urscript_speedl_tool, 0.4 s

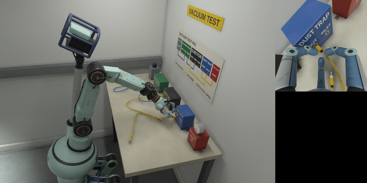R 248 842 1005, 70 69 -18, -69 58 -43, 21, tips 0 -18 133, 16 9 133, -16 9 132. Base. Camera 911, 1 55 84, 100 -2 0

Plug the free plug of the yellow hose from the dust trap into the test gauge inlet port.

speedl(in_tool([0.047, 0.050, -0.165, 0.00, 0.00, 0.00]), a=5)
rq_move(218)
set_thumb([0.000, 0.000, 0.000])
set_index([0.000, 0.000, 0.000])
set_middle([0.000, 0.000, 0.000])
set_base([0.000, 0.000, 0.000])
